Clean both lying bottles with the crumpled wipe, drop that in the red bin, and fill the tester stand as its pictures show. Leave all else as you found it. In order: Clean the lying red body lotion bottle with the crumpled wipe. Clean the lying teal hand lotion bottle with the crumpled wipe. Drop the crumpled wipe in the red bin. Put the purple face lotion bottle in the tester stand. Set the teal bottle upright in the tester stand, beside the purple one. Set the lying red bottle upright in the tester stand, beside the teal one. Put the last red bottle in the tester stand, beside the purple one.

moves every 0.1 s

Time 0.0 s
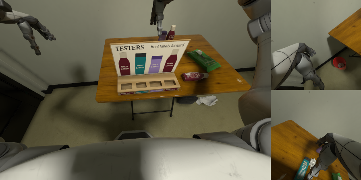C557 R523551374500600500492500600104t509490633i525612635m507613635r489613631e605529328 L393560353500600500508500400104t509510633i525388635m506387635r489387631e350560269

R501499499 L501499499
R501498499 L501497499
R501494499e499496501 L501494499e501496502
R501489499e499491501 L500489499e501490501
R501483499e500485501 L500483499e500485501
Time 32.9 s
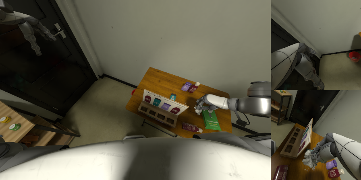C557 R601639306494600507430491570000t517543635i526555636m506553636r489551632e645513257 L393561353500600500508500400104t509510633i525388635m506387635r489387631e350561269

R497549492497517497500t502519493
R496554490496518497500t502519493e523577465
R497552486496519497500t502519493e516585450
R498544477497519497500t502519493e506579435
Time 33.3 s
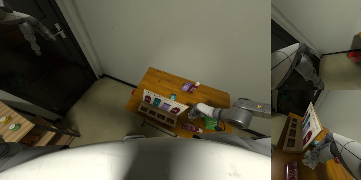C557 R599660302499600502450498586000t517543635i526555636m506553636r489551632e653542243 L393560353500600500508500400104t509510633i525388635m506387635r489387631e349560269

R500535470498519497500t502519493e496567428
R501527466499516497500t502519493e489551433
R501523470500512498500t502519493
R500524481500507499500t502519493
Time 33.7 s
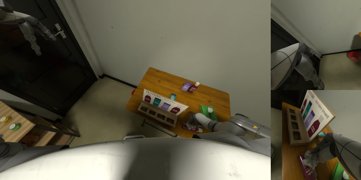C557 R600672290502600500468501595000t517543635i526555636m506553636r489551632e651563218 L393561353500600500508500400104t509510633i525388635m506387635r489387631e350561270

R499525492t502519493
R500522499t502519493
R500515500t502519493
R500507499t502519493
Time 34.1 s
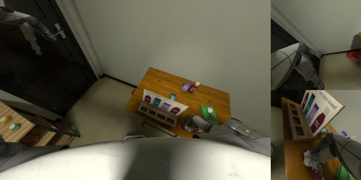C557 R600680289502600499469501595000t517543635i526555636m506553636r489551632e648572215 L393561353500600500508500400104t509510633i525388635m506387635r489387631e350561270

Rt502519493
Rt502519493
Rt502519493
Rt502519493
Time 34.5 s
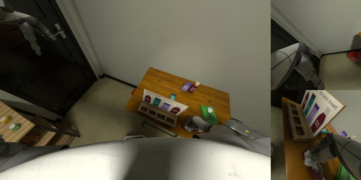C557 R600680289502600499469501595000t517543635i526555636m506553636r489551632e648572215 L393561353500600500508500400104t509510633i525388635m506387635r489387631e350561270

Rt502519493
Rt502519493
R500499500t502519493
Rt502519493
Rt502519493
Rt502519493
Rt502519493
R496500500t502519493
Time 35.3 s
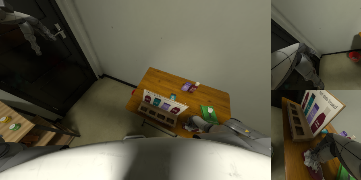C557 R600680289502600499469501595000t517543635i526555636m506553636r489551632e648572215 L393561353500600500508500400104t509510633i525388635m506387635r489387631e350561270

R491501502t502519493
R488502504t502519493
R487502504t502519493
R494501502t502519493
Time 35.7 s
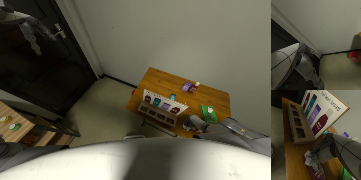C557 R596681291502600499469501595000t517543635i526555636m506553636r489551632e647577215 L393561353500600500508500400104t509510633i525388635m506387635r489387631e350561270

R504501498t502519493
R512501495t502519493
R514501494t502519493
R508501497t502519493
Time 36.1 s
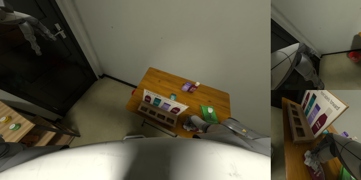C557 R599681290502600500469501595000t517543635i526555636m506553636r489551632e648574215 L393561353500600500508500400104t509510633i525388635m506387635r489387631e350561270

R498502500t502519493
R490502502t502519493
R487501502t502519493 L500499499
R493501499t502519493
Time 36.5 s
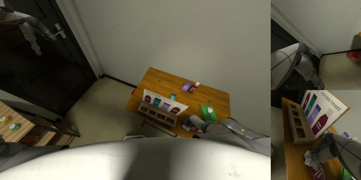C557 R596681291502600499469501595000t517543635i526555636m506553636r489551632e647576215 L393561353500600500508500400104t509510633i525388635m506387635r489387631e350561270

R503501495t502519493
R511501493t502519493
R514501492t502519493
R507501494t502519493
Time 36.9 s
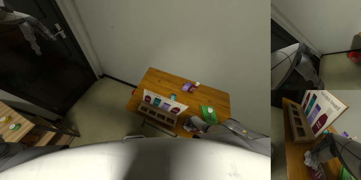C557 R599681289502600500469501595000t517543635i526555636m506553636r489551632e648574215 L393561353500600500508500400104t509510633i525388635m506387635r489387631e350561270

R496501497500501500500t502519493
R489501500t502519493
R486501501t502519493
R493501499t502519493
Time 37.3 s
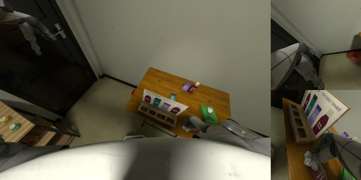C557 R595681289502600500470501595000t517543635i526555636m506553636r489551632e646577213 L393561353500600500508500400104t509510633i525388635m506387635r489387631e350561270

R504501497t502519493
R512501497t502519493
R515501497t502519493
R512501497t502519493
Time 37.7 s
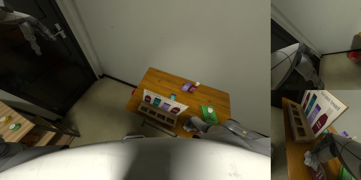C557 R598681289502600500470501595000t517543635i526555636m506553636r489551632e648574214 L393561353500600500508500400104t509510633i525388635m506387635r489387631e350561270

Rt502519493
Rt502519493
Rt502519493
Rt502519493
R501496498t502519493
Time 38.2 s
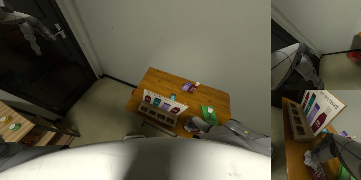C557 R600681288502600500470501595000t517543635i526555636m506553636r489551632e648573214 L393561353500600500508500400104t509510633i525388635m506387635r489387631e350561270

R501489499t502519493
R503480503t502519493
R505474509t502519493
R509472517t502519493
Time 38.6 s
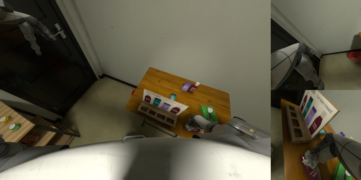C557 R601674290502600500470501595000t517543635i526555636m506553636r489551632e650567216 L393560353500600500508500400104t509510633i525388635m506387635r489387631e350560270

R513473525t502519493
R515477527t502519493
R513483523t502519493
R507490513t502519493
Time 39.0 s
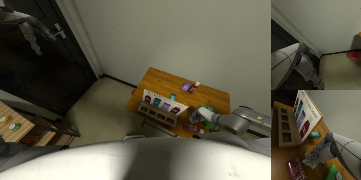C557 R606665300502600499470501595000t517543635i526555636m506553636r489551632e653555227 L393561353500600500508500400104t509510633i525388635m506387635r489387631e350560270

R503495505t502519493
Rt502519493
Rt502519493
Rt502519493
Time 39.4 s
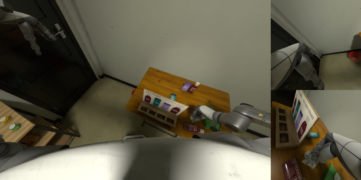C557 R607664301502600499470501595000t517543635i526555636m506553636r489551632e653554229 L393560353500600500508500400104t509510633i525388635m506387635r489387631e350560270

Rt502519493
Rt502519493
Rt502519493
Rt502519493
Rt502519493
Rt502519493
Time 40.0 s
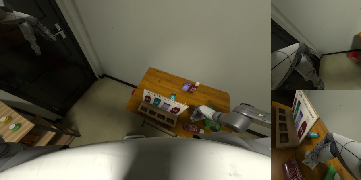C557 R607664301502600500470501595000t517543635i526555636m506553636r489551632e653554229 L393560353500600500508500400104t509510633i525388635m506387635r489387631e350560270

R500502502500498500500t502519493
R500509510500495500500t502519493
R501513518500492501500t502519493
R501513520500492501500t502519493
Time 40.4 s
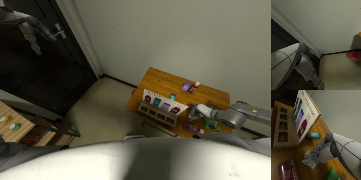C557 R607668307502600500462501593000t517543635i526555636m506553636r489551632e654555236 L393560353500600500508500400104t509510633i525388635m506387635r489387631e350560270

R502510518500492500500t502519493
R500510515500492500500t502519493
R499509516501493501500t502519493
R499509516501493501500t502519493
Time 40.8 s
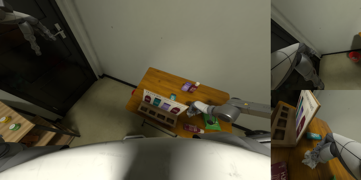C557 R607673314501600500453500588000t517543635i526555636m506553636r489551632e654554251 L393560353500600500508500400104t509510633i525388635m506387635r489387631e350560270

R497506516500493500500t502519493
R495504517500492500500t502519493
R493503516500492500500t502519493
R493503516500492500500t502519493
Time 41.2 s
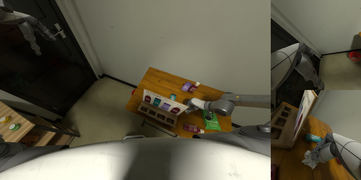C557 R605675321501600501443500582000t517543635i526555636m506553636r489551632e651551268 L393561353500600500508500400104t509510633i525388635m506387635r489387631e350560269

R490502519499490500500t502519493
R487501526500487501500t502519493
R483500533500485500500t502519493
R480500536499483500500t502519493
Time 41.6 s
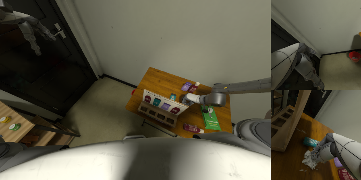C557 R599676332499600501429499571000t517543635i526555636m506553636r489551632e643547288 L393560353500600500508500400104t509510633i525388635m506387635r489387631e350560269

R479498539499482500500t502519492
R477495538500481500500t502519492
R475493532500482500500t502519493
R475494522500484500500t502519493
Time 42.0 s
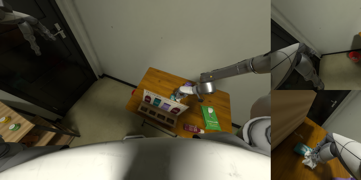C557 R590674347498600500413498550000t517543635i526554636m506553636r489551632e629544309 L393561352500600500508500400104t509510633i525388635m506387635r489387631e350560269

R479498512500488500500t502520493
R487509504500493500500t502520493
R494518501t502519493
R498520499t502519493
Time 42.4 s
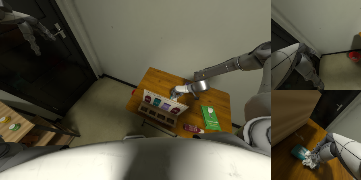C557 R585678349498600500409499542000t517543635i526555636m506553636r489551632e623547316 L393560352500600500508500400104t509510633i525388635m506387635r489387631e350560269

R500516499t502519492
R500508499t502519492
Rt502519493
Rt502520493m500493497
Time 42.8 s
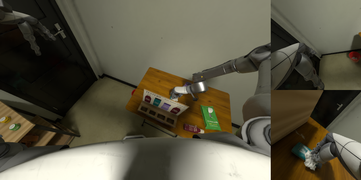C557 R585681349498600500409498542000t517543635i526554636m506552636r489551632e622551316 L393561352500600500508500400104t509510633i525388635m506387635r489387631e350560269

Rt502520493
R499501497t502520493
R492502488t502519493
R485502478t502519493
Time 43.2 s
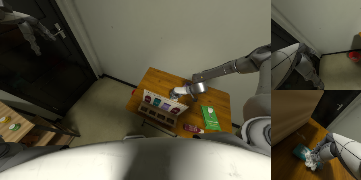C557 R583681347498600500409498542000t517543635i526555636m507553636r489551632e623550316 L393561353500600500508500400104t509510633i525388635m506387635r489387631e350560269

R481501473t502519493
R483501475t502519493
R494501494t502519493
R507501514t502519493
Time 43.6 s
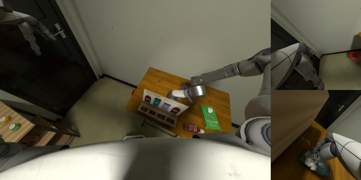C557 R579681342498600500409498542000t517543635i526555636m507553636r489551632e626551313 L393560353500600500508500400104t509510633i525388635m506387635r489387631e350560269

R514501527t502519493
R514501526t502519493
R508501509t502519493
R500501490t502519493
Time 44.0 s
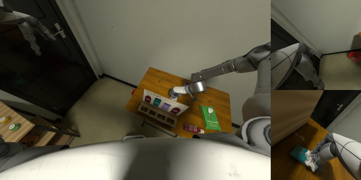C557 R583681348498600500409498542000t517543635i526555636m507553636r489551632e622551316 L393561352500600500508500400104t509510633i525388635m506387635r489387631e350560269

R496501479t502519493
R494500476t502519493
R494501476t502519493
R495501480t502519493
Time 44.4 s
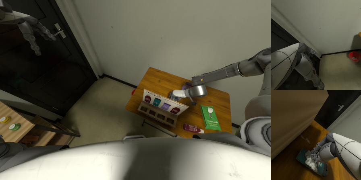C557 R580681340498600500409498542000t517543635i526555636m507553636r489551632e626551313 L393560353500600500508500400104t509510633i525388635m506387635r489387631e350560269

R502500493t502519493
R509501507t502519493
R513501515t502519493
R515501517t502519493
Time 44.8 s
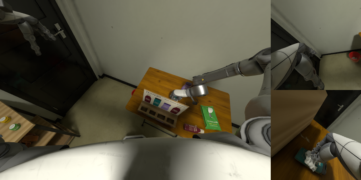C557 R583681343498600500409498542000t517543635i526555636m507553636r489551632e626551313 L393561353500600500508500400104t509510633i525388635m506387635r489387631e350560269

R515501517t502519493
R513501514t502519493
R503501498500500500500t502519493
R493501482t502519493
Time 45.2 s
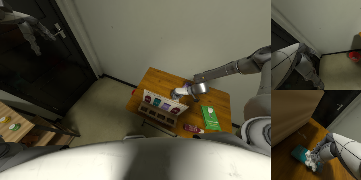C557 R586681346498600500409498542000t517543635i526555636m507553636r489551632e624550314 L393561352500600500508500400104t509510633i525388635m506387635r489387631e350560269

R487500471t502519493
R487501472t502519493
R494501488t502519493
R502501507t502519493
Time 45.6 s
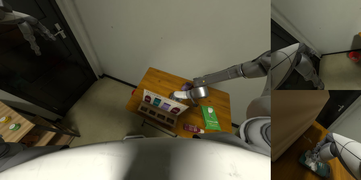C557 R582681339498600500409498542000t517543635i526555636m507553636r489551632e628551311 L393560353500600500508500400104t509510633i525388635m506387635r489387631e350560269

R507501519t502519493
R508501521t502519493
R508501521t502519493
R507501519t502519493
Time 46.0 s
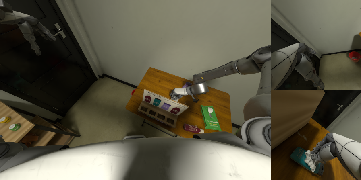C557 R585681347498600500409498542000t517543635i526555636m507553636r489551632e624551315 L393561353500600500508500400104t509510633i525388635m506387635r489387631e350560269

R505501512t502519493
Rt502519493
R501500501t502519493
Rt502519493
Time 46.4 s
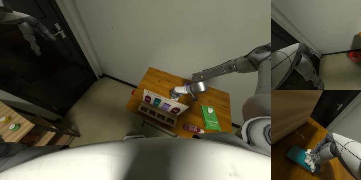C557 R585681349498600500409498542000t517543635i526555636m507553636r489551632e622551316 L393561353500600500508500400104t509510633i525388635m506387635r489387631e350560269

R500499500t502519493
R500492499t502519493
R498483500t502519493
R490474505t502519493
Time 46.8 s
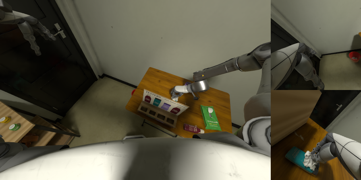C557 R585677350498600500409498542000t517543635i526555636m507553636r489551632e622548316 L393560352500600500508500400104t509510633i525388635m506387635r489387631e350560269

R479470510t502519493
R467472517t502520493
R460476520t502520493
R462482519t502519493
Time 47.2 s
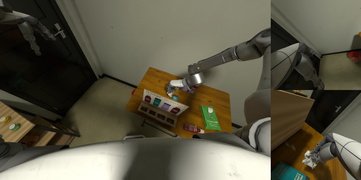C557 R571666357498600500409498542000t517543635i526555636m507553636r489551632e616538321 L393561352500600500508500400104t509510633i525388635m506387635r489387631e350560269

R471486514t502519492
R484492507t502519492
Rt502519492
Rt502520493
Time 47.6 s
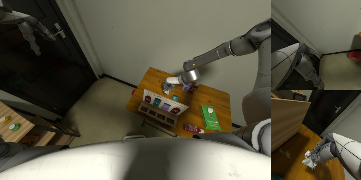C557 R565664360498600500409499542000t517542635i526554636m507552636r489551632e611535325 L393560352500600500508500400104t509510633i525388635m506387635r489387631e350560269

Rt502520493
Rt502520493
Rt502520493
Rt502520492
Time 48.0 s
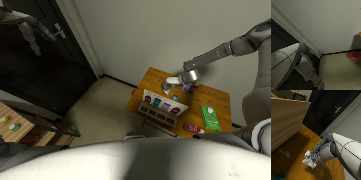C557 R565664360498600500409498542000t517543635i526555636m507553636r489551632e611536324 L393561352500600500508500400104t509510633i525388635m506387635r489387631e350560269

Rt502520492
Rt502519492
Rt502520493
Rt502520493 B500500501
Rt502520493 B500500507
Rt502520492 B500500520
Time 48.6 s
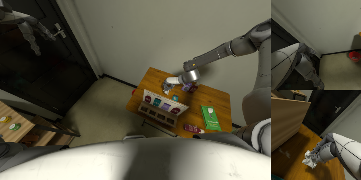C557 R565664360498600500409498542000t517543635i526555636m507553636r489551632e611536324 L393560352500600500508500400104t509510633i525388635m506387635r489387631e350560269

Rt502519492 B500500535
Rt502519492 B500500548
Rt502520493 B500500559
Rt502520493 B500500568
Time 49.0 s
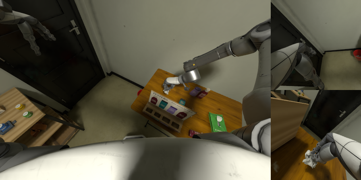C557 R565664360498600500409498542000t517542635i526554636m507553636r489551632e611536324 L393560352500600500508500400104t509510633i525388635m506387635r489387631e350560269

Rt502520493 B500500575
Rt502520492 B500500578
Rt502520492 B500500578
Rt502520492 B500500576
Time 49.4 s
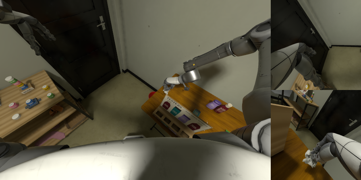C557 R565664360498600500409498542000t517543635i526554636m507553636r489551632e611536324 L393561352500600500508500400104t509510633i525388635m506387635r489387631e350560268

Rt502520492 B500500570
Rt502520492 B500500560
Rt502520492 B500500549
Rt502520492 B500500536
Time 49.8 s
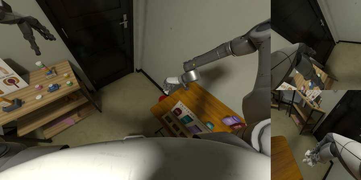C557 R566664360498600500409498542000t517542635i526554636m507553636r489551632e612536325 L393561352500600500508500400104t509510633i525388635m506387635r489387631e350560269

Rt502520492 B500500522
Rt502520493
Rt502520493
Rt502520492
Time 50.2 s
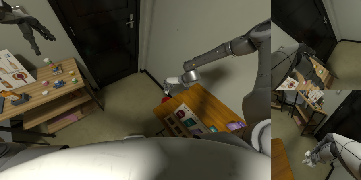C557 R566664360498600500409498542000t517542635i526554636m507553636r489551632e611536325 L393561352500600500508500400104t509510633i525388635m506387635r489387631e350560269

Rt502520492
Rt502520492
Rt502520493
Rt502520493
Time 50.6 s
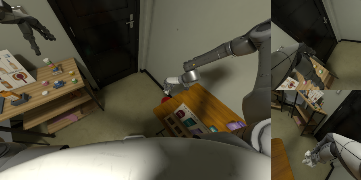C557 R565664360498600500409498542000t517542635i526554636m507553636r489551632e611536324 L393561352500600500508500400104t509510633i525388635m506387635r489387631e350560269

Rt502520492
Rt502520492
Rt502520492
Rt502520492
R507502505501503500500t502520492
R517506513502506499500t502520493
R529511521503511499500t502520493
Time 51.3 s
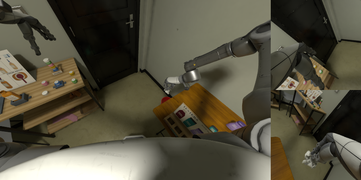C557 R568665362499600501411498546000t517542635i526554636m507553636r489551632e612537324 L393561352500600500508500400104t509510633i525388635m506387635r489387631e350560269

R538514528503514498500t502520492
R543516533504516498500t502520492
R543516535505516498500t502520492
R543516534505517498500t502520492
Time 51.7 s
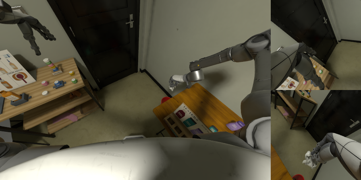C557 R584672376502600505422498563000t517542635i526554636m507553636r489551632e615545322 L393560352500600500508500400104t509510633i525388635m506387635r489387631e350560269

R543516534505516498500t502520492
R543516534505517498500t502520493
R543516534505517497500t502520493
R543517534505517497500t502520493
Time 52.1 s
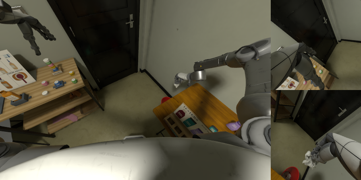C557 R602678390506599510439496579000t517543635i526555636m507553636r489551632e615556322 L393560352500600500508500400104t509510633i525388635m506387635r489387631e350560269

R543519533506517497500t502520492
R541524527506517497500t502520492
R538528520506517497500t502520492
R532529511505516497500t502520493
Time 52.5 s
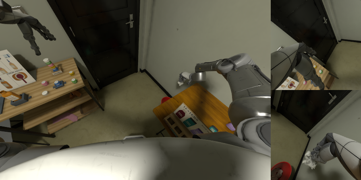C557 R619688402512598514459492591000t517543635i526555636m507553636r489551632e608573322 L393560352500600500508500400104t509510633i525388635m506387635r489387631e350560269

R525525506505513497500t502520493
R514516502504508498500t502520493
Rt502520492
Rt502520492
